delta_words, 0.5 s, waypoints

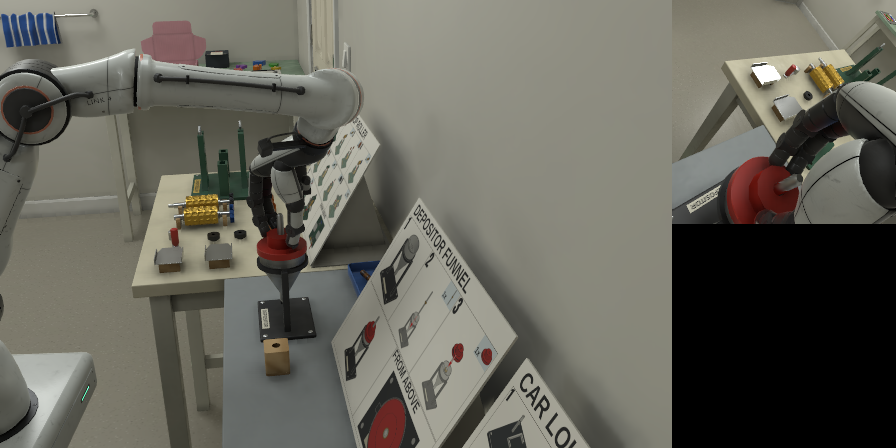R -107 492 1115, 1 100 2, -62 -1 79, 45, tips 22 32 177, 33 99 178, 9 99 178, -14 57 93, -30 55 84. Base. Camera 675, -1 40 92, 100 2 0

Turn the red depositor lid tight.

R down 1 away 2 tipnear 1 cw 24 tipleft 1 close 19t503537489i498484495m499484493r500500493l501502494 B500500500
